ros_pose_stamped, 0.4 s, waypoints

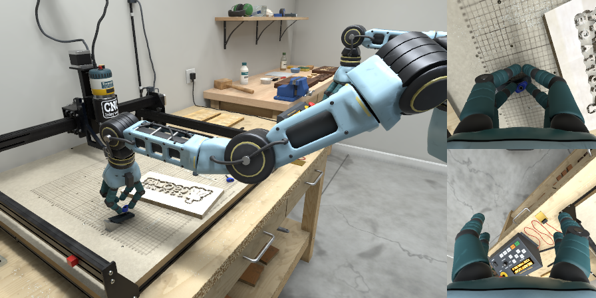R 570 13 209, 0 0 -100, 0 100 0, 112, tips 19 -66 131, 19 66 131, -19 66 131, -19 -66 131. L 385 732 44, 22 14 -97, 50 -87 -2, 0, tips 19 8 130, 19 -8 130, -19 -16 132, -19 15 131. Camera -309 598 481, 90 -18 -40, -19 -98 0
right_pose: {position: {x: 0.5697, y: 0.0130, z: 0.2091}, orientation: {x: 0.001, y: -1.000, z: 0.001, w: 0.001}}
right_gripper: {position: 0.1117}
right_thumb: {thumb_x: 0.0186, thumb_y: -0.0658, thumb_z: 0.1312}
right_index: {index_x: 0.0186, index_y: 0.0657, index_z: 0.1312}
right_middle: {middle_x: -0.0186, middle_y: 0.0657, middle_z: 0.1312}
right_ring: {ring_x: -0.0186, ring_y: -0.0657, ring_z: 0.1312}
left_pose: {position: {x: 0.3846, y: 0.7318, z: 0.0443}, orientation: {x: -0.959, y: -0.253, z: -0.124, w: 0.041}}
left_gripper: {position: 0.0002}
left_thumb: {thumb_x: 0.0186, thumb_y: 0.0083, thumb_z: 0.1300}
left_index: {index_x: 0.0186, index_y: -0.0080, index_z: 0.1296}
left_middle: {middle_x: -0.0186, middle_y: -0.0155, middle_z: 0.1317}
left_ring: {ring_x: -0.0186, ring_y: 0.0149, ring_z: 0.1309}

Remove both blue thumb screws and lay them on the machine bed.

right_pose: {position: {x: 0.5694, y: 0.0127, z: 0.2092}, orientation: {x: 0.001, y: -1.000, z: 0.001, w: 0.001}}
left_pose: {position: {x: 0.3694, y: 0.7392, z: 0.0454}, orientation: {x: -0.696, y: -0.699, z: -0.119, w: 0.112}}
left_gripper: {position: 0.0000}
left_thumb: {thumb_x: 0.0186, thumb_y: 0.0046, thumb_z: 0.1279}
left_index: {index_x: 0.0186, index_y: -0.0017, index_z: 0.1262}
left_middle: {middle_x: -0.0186, middle_y: 0.0002, middle_z: 0.1253}
left_ring: {ring_x: -0.0186, ring_y: 0.0012, ring_z: 0.1257}
